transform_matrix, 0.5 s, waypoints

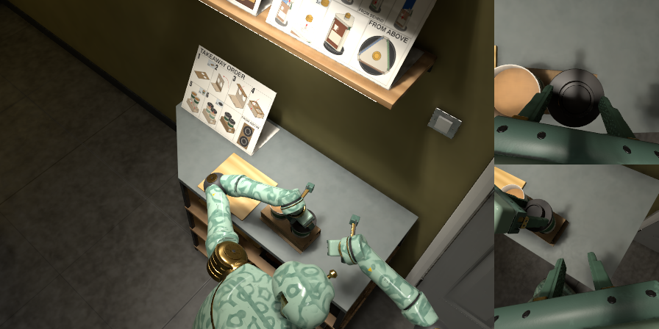R 489 96 225, 27 37 -89, 82 -58 0, 36. L 496 277 135, 36 1 -93, 3 -100 0, 74. Base. Camera -121 -254 1615, 33 46 -82, 81 -59 -1
right matrix: 0.510 0.818 0.265 0.489 0.728 -0.575 0.374 0.096 0.458 0.002 -0.889 0.225; gripper: 0.036
left matrix: 0.932 0.033 0.362 0.496 0.031 -0.999 0.010 0.277 0.362 0.002 -0.932 0.135; gripper: 0.074
base: 0.000 0.000 0.000

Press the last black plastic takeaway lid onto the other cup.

right matrix: 0.511 0.818 0.265 0.489 0.728 -0.575 0.373 0.096 0.458 0.002 -0.889 0.225
left matrix: 0.931 0.067 0.360 0.486 0.063 -0.998 0.022 0.291 0.361 0.002 -0.933 0.155
